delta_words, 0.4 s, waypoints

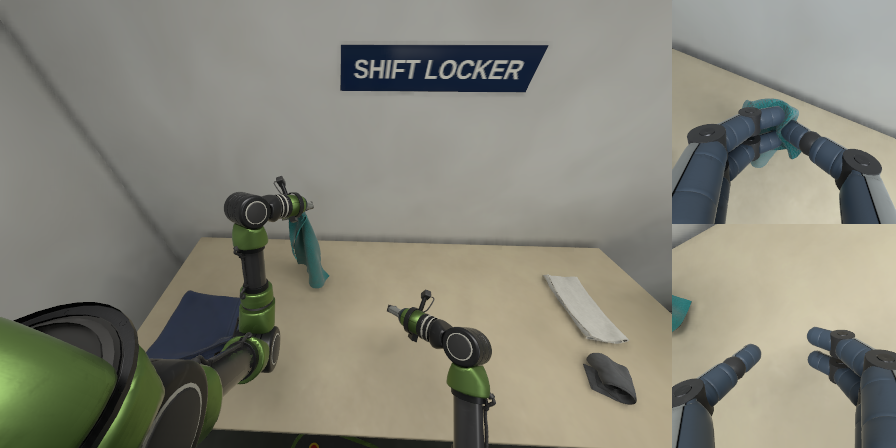R 212 669 332, 2 79 61, 94 18 -27, 40, tips 0 -29 146, 12 28 147, -12 28 147. L -117 443 553, 3 70 72, 96 -22 17, 0, tips 0 6 142, 12 -8 144, -12 -8 144. Base. Head 15 42. Camera 1670, 0 67 74, 100 0 0

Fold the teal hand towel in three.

R right 19 up 6 away 2 tipaway 3 ccw 1 tipright 1t500500500i500500500m500500500 L right 21 up 65 near 10 tipaway 5 ccw 1 tipright 1t500486492i500511495m500512495 B500500500 E501500
